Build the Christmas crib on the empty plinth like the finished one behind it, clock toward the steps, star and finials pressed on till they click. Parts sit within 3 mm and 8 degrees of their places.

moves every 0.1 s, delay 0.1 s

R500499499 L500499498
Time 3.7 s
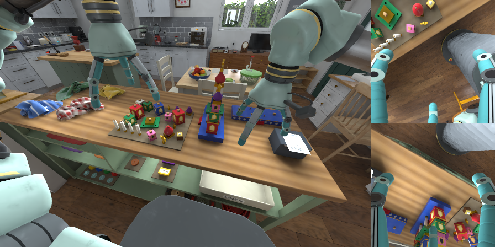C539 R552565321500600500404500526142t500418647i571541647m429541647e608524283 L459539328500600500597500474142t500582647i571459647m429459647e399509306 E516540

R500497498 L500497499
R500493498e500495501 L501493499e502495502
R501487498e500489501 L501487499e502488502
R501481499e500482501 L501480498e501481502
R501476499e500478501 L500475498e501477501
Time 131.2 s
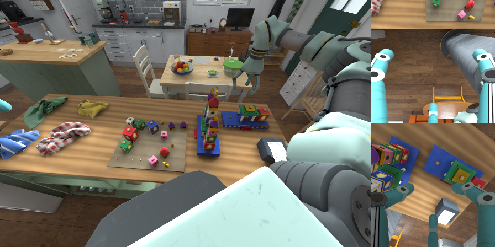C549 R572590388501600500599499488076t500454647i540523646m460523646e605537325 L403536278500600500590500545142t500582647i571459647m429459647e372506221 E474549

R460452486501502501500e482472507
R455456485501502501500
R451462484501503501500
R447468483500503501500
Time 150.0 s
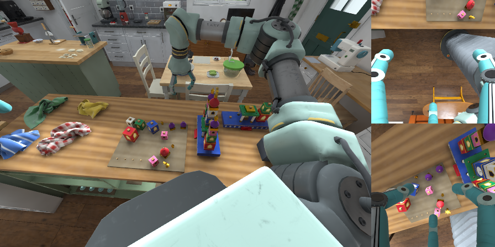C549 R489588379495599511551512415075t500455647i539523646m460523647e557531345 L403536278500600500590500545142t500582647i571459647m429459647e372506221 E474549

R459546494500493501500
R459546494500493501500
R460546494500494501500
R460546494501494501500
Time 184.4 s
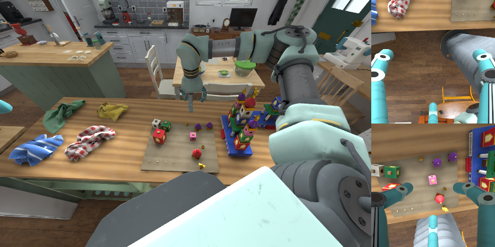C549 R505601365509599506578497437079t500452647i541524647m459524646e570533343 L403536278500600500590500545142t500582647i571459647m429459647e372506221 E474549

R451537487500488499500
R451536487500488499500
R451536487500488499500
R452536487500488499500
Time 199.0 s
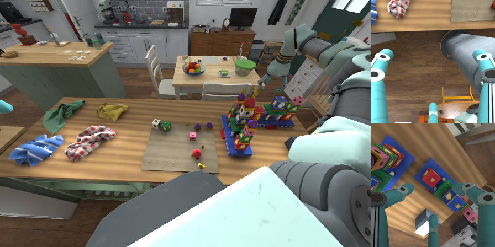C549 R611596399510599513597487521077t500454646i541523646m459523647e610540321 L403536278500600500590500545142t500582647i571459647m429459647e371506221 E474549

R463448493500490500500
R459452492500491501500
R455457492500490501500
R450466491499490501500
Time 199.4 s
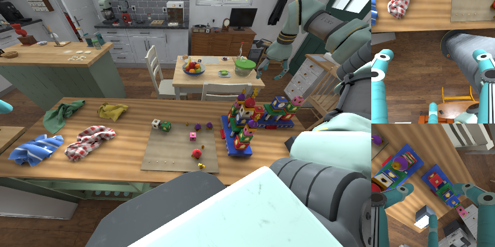C549 R599579398508599515594487532077t500454646i541523646m459523647e608532321 L403536278500600500590500545142t500582647i571459647m429459647e371506221 E474549

R444475490499490501500
R441487490500490501500
R440498490500490501500
R440509490500490501500
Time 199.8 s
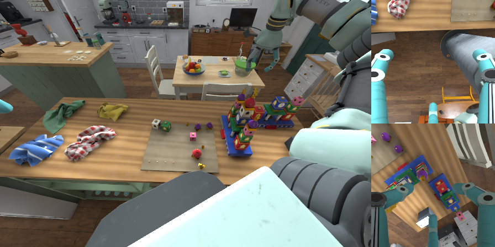C549 R578567394505599515588489545077t500453646i541523646m459523647e603526323 L403536278500600500590500545142t500582647i571459647m429459647e372506222 E474549

R442517490499490501500
R444523490500490502500
R446527491500490502500
R447530491500490502500
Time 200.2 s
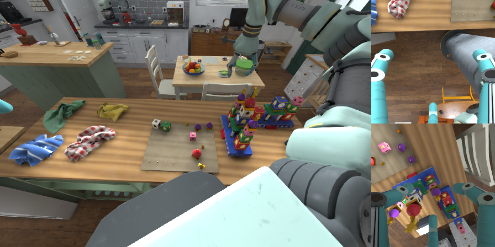C549 R556572391502599515582489556077t500453646i541523646m459523647e598527327 L403536278500600500590500545142t500582647i571459647m429459647e372506221 E474549

R449532491500490501500
R450534491500490501500
R451535491500490501500
R451535492499490502500
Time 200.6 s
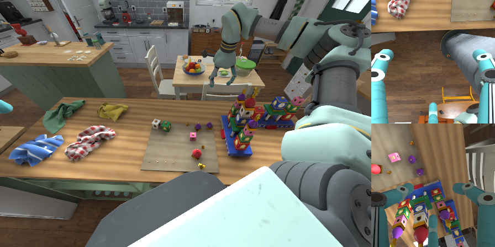C549 R539583389500599515575490565077t500453646i541523646m459523647e591531333 L403536278500600500590500545142t500582647i571459647m429459647e372506221 E474549

R451535492499490501500
R450535492500490501500e466514518
R450535491500490501500e464514517
R451535491500490502500
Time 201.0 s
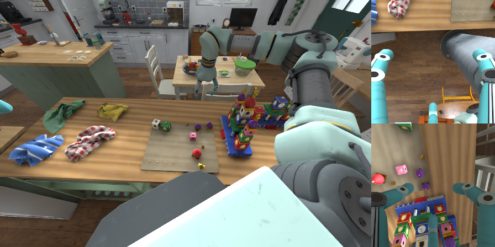C549 R518599386497599514565492576077t500453646i541523646m459523647e580536340 L403536278500600500590500545142t500582647i571459647m429459647e372506221 E474549

R451534492500490502500
R451534492500490501500
R451534493500490501500
R452535492500490501500
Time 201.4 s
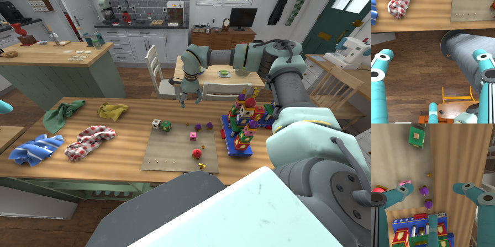C549 R499612383494599512555493583077t500453646i541523646m459523647e566542345 L403536278500600500590500545142t500582647i571459647m429459647e372506221 E474549

R452536492500490501500
R454536492500490501500
R457536493500490501500
R463535494499491501500
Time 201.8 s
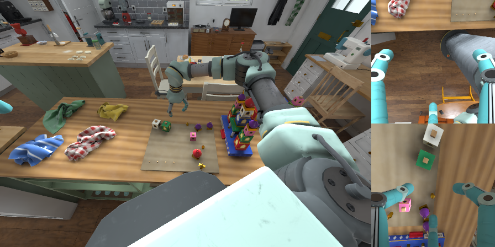C549 R481626380492599511543494590077t500453646i541523646m459523647e550551348 L403536278500600500590500545142t500582647i571459647m429459647e372506221 E474549

R470532495499491501500
R479528496500493501500
R488524497
R495517498
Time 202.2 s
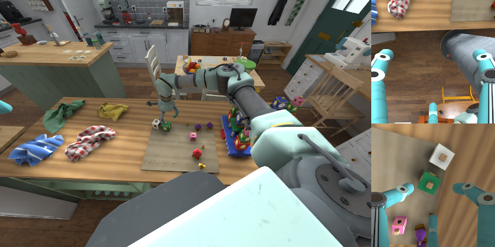C549 R470637378490599509534495594077t500453646i541523646m459523647e538560347 L403536278500600500590500545142t500582647i571459647m429459647e372506221 E474549

hold
R501501499
hold
hold
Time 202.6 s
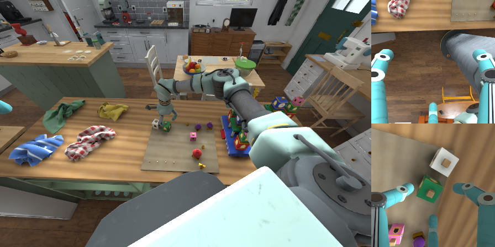C549 R467643378489599509532495595077t500453646i541523646m459523647e536563347 L403536278500600500590500545142t500582647i571459647m429459647e372506221 E474549

hold
hold
R503499500
hold
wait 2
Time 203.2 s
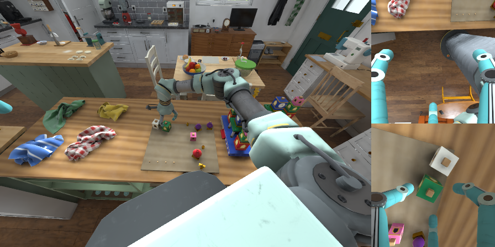C549 R468644378489599509532495595077t500453646i541523646m459523647e536563347 L403536278500600500590500545142t500582647i571459647m429459647e372506221 E474549

Rt500503500i497498500m503498500
Ri496497500m505498499
Rt500513498i484491497m516491496
Rt500502500i497499500m503498500
Ri501501501m499501501
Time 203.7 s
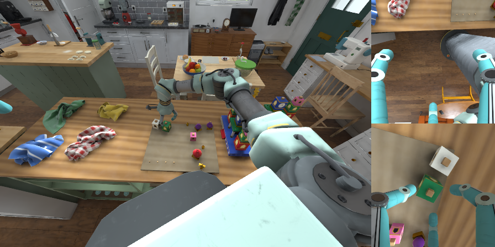C549 R468644378489599509532495595059t500461646i532519645m468519645e536563347 L403536278500600500590500545142t500582647i571459647m429459647e372506221 E474549

Rt500496501
hold
Ri501500500
Rm499500500
hold
R501500499
R501507499
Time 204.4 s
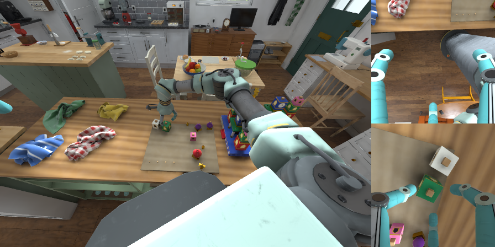C549 R468644378489599509532495595067t500458646i536521647m464521647e536563347 L403536278500600500590500545142t500582647i571459647m429459647e372506221 E474549

R501517499500499500500
R501523499
R501523499
R501519499
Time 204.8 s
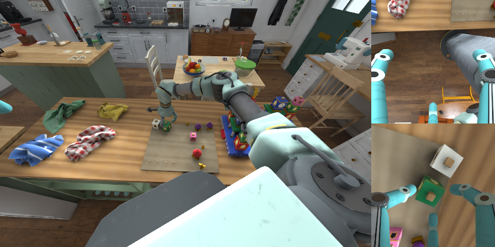C549 R468649378489599509531495595068t500458646i536521647m464521647e535566346 L403536278500600500590500545142t500582647i571459647m429459647e372506221 E474549

R501514499500500501500
R501508499
hold
hold
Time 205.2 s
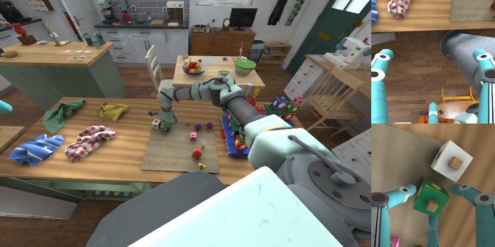C549 R467655378489599508531495595068t500458646i536521647m464521647e534570346 L403536278500600500590500545142t500582647i571459647m429459647e372506221 E474549

hold
Rt500508500i490494501m510494501
hold
Ri490494501m510494501
Ri489494499m511494499
